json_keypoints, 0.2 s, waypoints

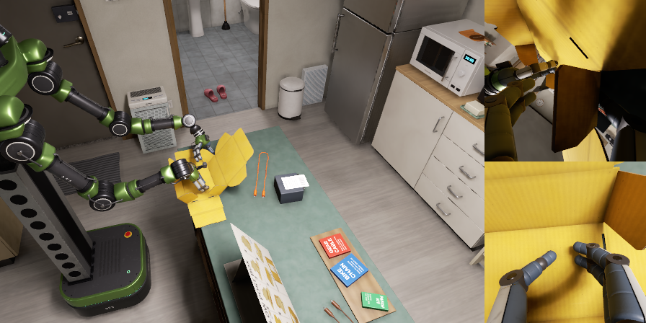R 666 -128 864, 43 0 -90, 7 -100 3, 26, tips 0 -22 146, 12 20 146, -12 21 147. L 707 10 895, -1 -94 -35, 74 23 -63, 89, tips 0 54 146, 12 -53 147, -12 -52 146. Base. Camera 598 -1238 2064, 17 70 -69, 97 -25 -2
{"right": {"points": [614.2, -128.7, 972.3, 664.7, -105.6, 863.5, 668.0, -151.3, 865.0], "thumb": [0.0, -22.2, 145.6], "index": [11.5, 20.3, 146.4], "middle": [-11.5, 20.9, 146.7]}, "left": {"points": [707.8, 122.3, 936.3, 747.8, 22.1, 860.4, 666.5, -2.7, 929.3], "thumb": [0.0, 53.8, 145.5], "index": [11.5, -53.2, 146.8], "middle": [-11.5, -52.3, 146.5]}, "base": [0.0, 0.0, 0.000]}

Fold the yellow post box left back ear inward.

{"right": {"points": [614.2, -131.9, 956.1, 663.2, -102.8, 847.3, 667.1, -155.6, 847.8], "thumb": [0.0, -22.4, 145.6], "index": [11.5, 21.0, 146.6], "middle": [-11.5, 35.1, 152.1]}, "left": {"points": [691.6, 113.2, 948.3, 737.3, 20.1, 866.7, 645.9, -7.6, 921.1], "thumb": [0.0, 54.0, 145.5], "index": [11.5, -53.5, 146.7]}, "base": [0.1, 0.0, 0.000]}
